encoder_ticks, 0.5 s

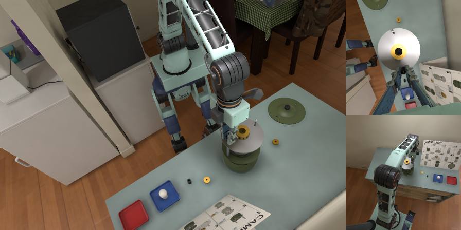R joints 0 25 0 89 -1 66 -100, 551 -4 1091, 1 -1 -100, 98 18 1, 15. Torso joints 394. Base. Camera 878 -192 1706, -63 7 -77, 34 92 -20
2051,2335,2048,3055,2042,2797,907,15,394,0,0,2048

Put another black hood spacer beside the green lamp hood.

2035,2303,2056,3004,2038,2881,930,12,394,0,0,2048
